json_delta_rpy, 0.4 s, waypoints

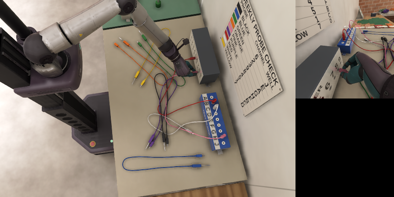R 693 13 58, 67 2 -74, -1 -100 -3, 0, tips 13 38 123, 16 59 125, 7 45 63, -10 43 56, -22 42 51. Base. Camera 423 -490 1168, 0 33 -94, 99 -14 -5

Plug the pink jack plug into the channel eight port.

{"arm": {"position": {"x": 8.0, "y": 4.3, "z": 1.1}, "rotation": {"roll": 0.3, "pitch": -0.4, "yaw": 0.7}, "thumb": {"thumb_x": 6.2, "thumb_y": 33.6, "thumb_z": -17.8}, "index": {"index_x": 7.1, "index_y": -36.4, "index_z": -20.2}, "middle": {"middle_x": -0.1, "middle_y": 0.0, "middle_z": -0.1}, "ring": {"ring_x": -0.3, "ring_y": -0.6, "ring_z": -0.5}, "little": {"little_x": 0.3, "little_y": 0.0, "little_z": -0.4}}, "base": {"forward": 0.3, "left": 0.1, "turn_left": 0.0}}
